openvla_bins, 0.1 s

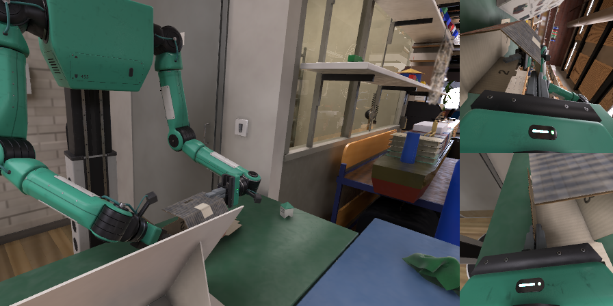R -192 256 787, 43 42 80, 83 17 -54, 1. L -65 143 842, -68 13 -72, 6 -97 -24, 1. Base. Camera 488, 7 -97 -24

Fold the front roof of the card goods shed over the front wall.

128 128 128 128 128 128 0 125 129 130 124 129 123 0 128 128 128
